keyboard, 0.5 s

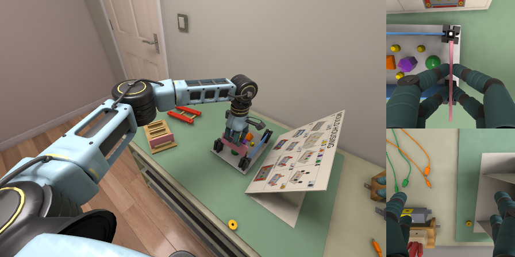R 472 330 104, 0 100 0, -76 0 65, 112, tips 19 -66 131, 19 66 131, -19 66 131, -19 -66 131. L 165 457 387, 8 99 -9, -69 -1 -72, 0, tips 19 7 130, 19 -6 131, -19 -6 131, -19 7 131. Base. Head 27 45. Camera 604, 0 71 71, 100 0 0

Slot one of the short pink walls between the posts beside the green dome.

L> d1 f10
